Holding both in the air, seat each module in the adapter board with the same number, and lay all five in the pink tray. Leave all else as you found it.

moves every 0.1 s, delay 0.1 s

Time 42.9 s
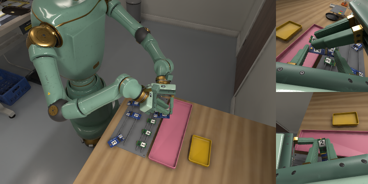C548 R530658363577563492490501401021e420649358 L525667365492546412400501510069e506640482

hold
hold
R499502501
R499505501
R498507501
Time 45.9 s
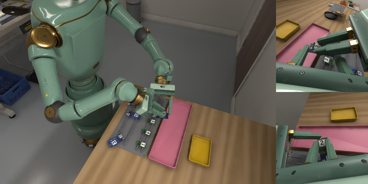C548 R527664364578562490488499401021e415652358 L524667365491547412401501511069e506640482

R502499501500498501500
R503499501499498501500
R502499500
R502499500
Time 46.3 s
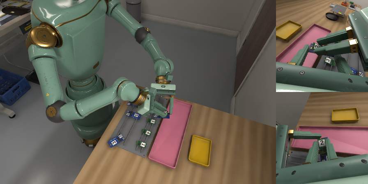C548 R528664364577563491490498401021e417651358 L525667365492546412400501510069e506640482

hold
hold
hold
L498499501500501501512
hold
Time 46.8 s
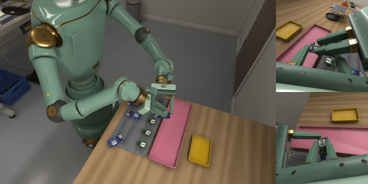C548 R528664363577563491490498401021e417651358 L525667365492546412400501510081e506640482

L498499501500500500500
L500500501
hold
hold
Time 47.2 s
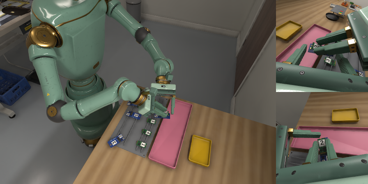C548 R528664363577563491490498401021e417651358 L525667366492546412400501510081e506640482

hold
hold
L499499500
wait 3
R499499494500502499500 L500499505
R500499486501504499500 L500499510500501500500
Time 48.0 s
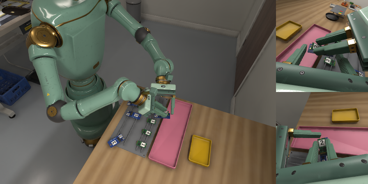C548 R528664362578562490489498401021e417651358 L525667366492546412400501509081e507640483

R500501475501506499500 L495499515500503500500e506509515
R501502465500507499500 L488499518500505500500
R501503462500508499500 L476500516500507500500
R500503462501508499500 L464502514500508500500
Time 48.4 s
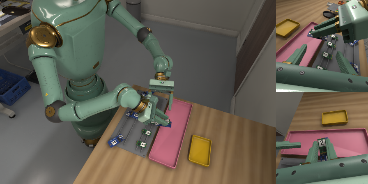C548 R529665347577562482478500403021e416650357 L518667373485546413402501517081e509644491

R500505462501508499500e501500501 L458504509500509500500
R500507461500508499500 L455506505501510501500
R500511464500508498500 L457510501501510501500
R500513467500508498500 L460514500500509500500
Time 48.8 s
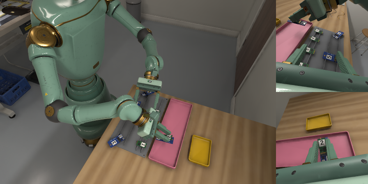C548 R529668333576561475468501405021e417649357 L502670375474547416404500529081e508648493

R500514477500507499500 L472514500500508500500
R500511489500506499500 L485513500500507500500
R500506497
L499502501
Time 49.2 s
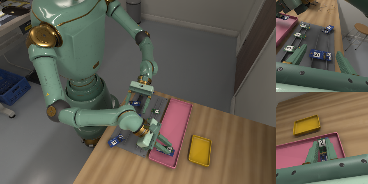C548 R529673326574560469460502408021e418651358 L494675375467547418407500538081e506651492

hold
R499500501
L499500500
R499505500 L499505501
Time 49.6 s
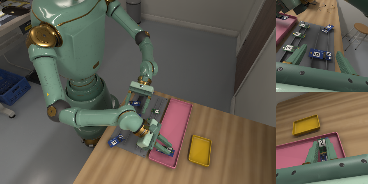C548 R529673326574560469460502408021e418651358 L494675375467547418407500538081e506651492

R499510500500500501500 L500510501
R499511501 L500512501501500500500
R499509501 L500510501
R499506500 L499506501
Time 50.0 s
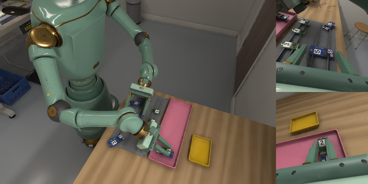C548 R529678326574560469460502408021e418652359 L494680376467548419407500538081e505652492

R500504500 L500504500
hold
hold
L499499501
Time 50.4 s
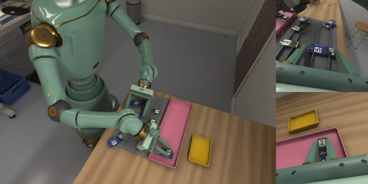C548 R529679326574560469460502408021e418652359 L494681376467548419407500538081e504653492

R499499501500500500512 L499499501500500500476
hold
hold
hold
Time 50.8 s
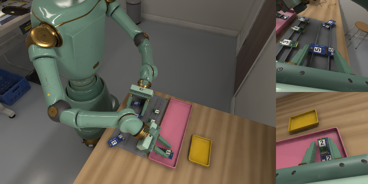C548 R529679326574560469460502408033e418652359 L494681376467548419407500538069e504653492

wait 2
R500494500 L500495500
R499489501 L501490501
R498485508500500502500 L506484504
R497483518501499504500 L513480507
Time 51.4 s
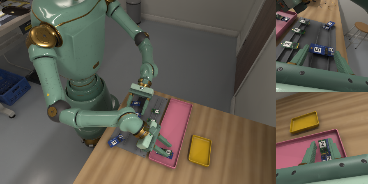C548 R528675327573561469460501408033e418651358 L495677376467548419407500538069e506651493

R496483533502499506500 L526477513
R494486546503499507500e506503504 L537477517
R493490553503499508500 L543479520
R493495554503499508500 L545481519
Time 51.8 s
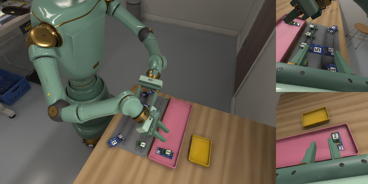C548 R526669345567569472461501408033e419652359 L510668383467548419407500538069e512645498

R493499554503499508500 L545483518500499500500
R493502554503499509500 L546484516
R493506554503498509500 L547485512
R493510551503498508500 L544485506
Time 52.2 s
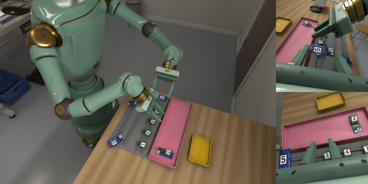C548 R523670368559577476463500407033e425654364 L530661389467547418407500537069e517638499

R494513536503499507500e511509514 L527490496
R496513520502499506500 L510495489
R498509508 L501498490
L499499496
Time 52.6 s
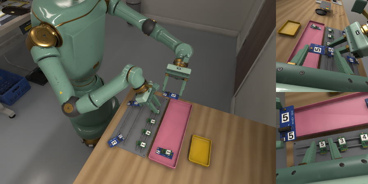C548 R522675378553582479464500407033e428656368 L537658387467547418407500537069e516632492

hold
hold
R500504501
R501510501
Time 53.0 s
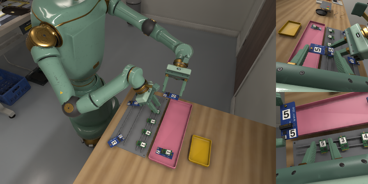C548 R522676378553582479464500407033e428656368 L537658386468547418407500537069e516632492

R501511501
R500509501
R499506501
R499503500
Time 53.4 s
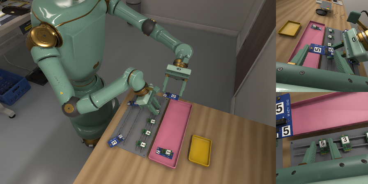C548 R522680378553582479464500407033e427658369 L537658386468547418407500537069e516632492

R500501500
hold
hold
R499499500500500500477
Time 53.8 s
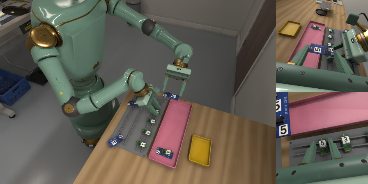C548 R522681378553582479464500407033e427658369 L537658386468547418407500537069e516632492

hold
hold
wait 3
R500495500 L496500498
R499490499500500499500 L493502494500499500500
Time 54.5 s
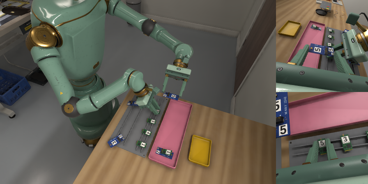C548 R522681378553582479464500407021e427658369 L537658386468547418407500537069e516632492

R495487491499500497500 L487504489
R490486481498500495500 L482507486
R485481471497500492500 L480508485499500500500
R482475465497500490500 L480507484
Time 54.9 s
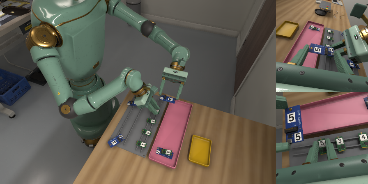C548 R519675372558579478464500407021e421656363 L531661381468547418407500536069e513635489

R481470464497500490500e466491480 L480506484
R484467470496500490500e472491484 L480507484
R500472493496500490500e492498496 L481508485
R517479515496500490500 L481507486
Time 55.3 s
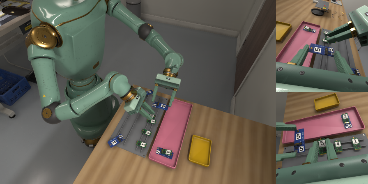C548 R512662359569568474464500407021e411653357 L522664374468547418407500536069e509637484

R520488522497500491500 L486505489500499500500
R514495517498500493500 L492503493
R507499509499500496500 L495501496
R502500503499500498500
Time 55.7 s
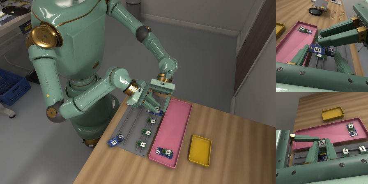C548 R520658367576558471464501407021e416656361 L517666370469547417406500535069e507637482

hold
L499499501
hold
hold
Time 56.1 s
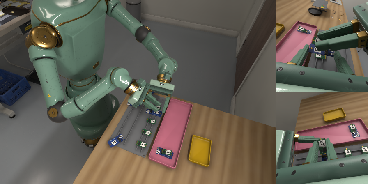C548 R520658367577557471464501407021e415656361 L517666370469547417406500535069e507638482

R501501500
R502504499
R503507498
R502509499499500501500
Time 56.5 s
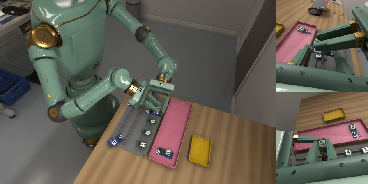C548 R521659366577557471464501407021e415656362 L517666370469547417406500535069e507638482

R501508500
R500505500
hold
hold
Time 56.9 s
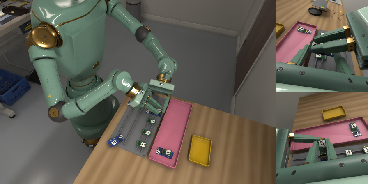C548 R521663366576558471464499407021e415657362 L517666370469547417406500535069e507638482

hold
R499499502
R498500502
R497500502
R496501502
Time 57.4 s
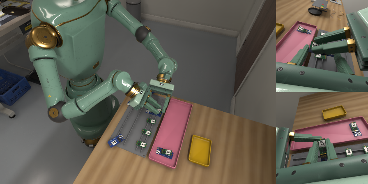C548 R521663366576558471464499407021e415657362 L517666370468547417407500536069e507638482

R496501502
R495501502500501500500
R494502503
R494503503
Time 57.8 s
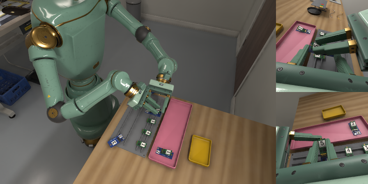C548 R520663367577557469463499407021e414658362 L516667370467547418407499536069e507638482

R494503503501501501500
R494503503
R494503504
R494503504
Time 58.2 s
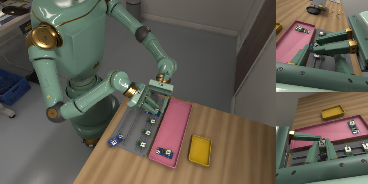C548 R518664367576557469462500407021e413658362 L516667370467547418407499537069e506638482

hold
hold
R499501502
R501500501500498502500
R502499501
